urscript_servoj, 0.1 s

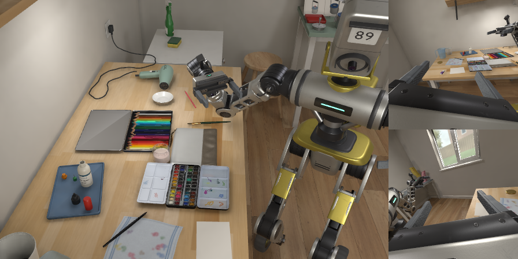R joints -14 41 65 130 -49 81 -27, 281 -306 317, 55 83 -7, 83 -55 -6, 110. L joints -2 32 44 142 110 -75 138, 319 218 293, 55 -83 -7, -80 -50 -34, 110. Torso joints 301. Base. Camera 1167 170 944, -67 -44 -60, -55 83 0
servoj([-0.2356, 0.7140, 1.1344, 2.2700, -0.8584, 1.4212, -0.4753]) # right
rq_move(0) # right
servoj([-0.0330, 0.5633, 0.7635, 2.4802, 1.9167, -1.3167, 2.4106]) # left
rq_move(0) # left
set_torso([0.301])
set_base([0.000, 0.000, 0.0000])

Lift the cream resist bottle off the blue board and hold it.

servoj([-0.2362, 0.7139, 1.1343, 2.2691, -0.8590, 1.4208, -0.4758]) # right
servoj([-0.0331, 0.5634, 0.7616, 2.4805, 1.9148, -1.3156, 2.4117]) # left
set_base([0.005, 0.000, -0.0295])
